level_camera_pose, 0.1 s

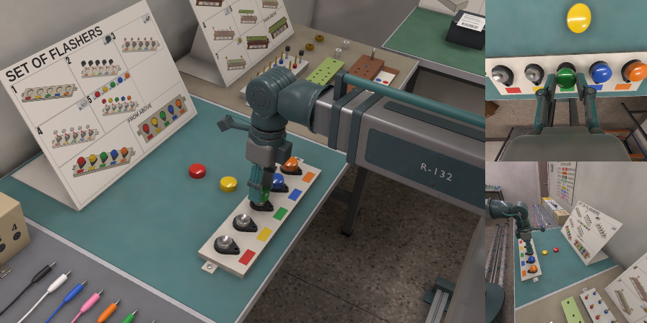R 83 713 790, 0 100 0, 51 0 86, 36. Camera 771, 4 63 77, 100 -6 0
R521678448500600500551500586036

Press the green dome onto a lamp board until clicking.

R521682448500600500551500586026
